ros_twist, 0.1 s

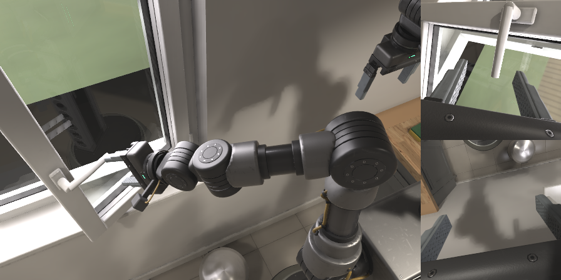R 316 19 1618, 0 0 -100, 0 100 0, 110. L 419 626 1503, 57 58 -58, 56 24 80, 60. Camera -38 602 2220, 51 -23 -83, -41 -91 0

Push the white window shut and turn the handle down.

right_twist: {linear: {x: 0.000, y: 0.000, z: 0.000}, angular: {x: 0.00, y: 0.00, z: 0.00}}
right_gripper: {position: 0.110}
left_twist: {linear: {x: 0.010, y: -0.021, z: 0.015}, angular: {x: -0.08, y: -0.41, z: -0.16}}
left_gripper: {position: 0.060}
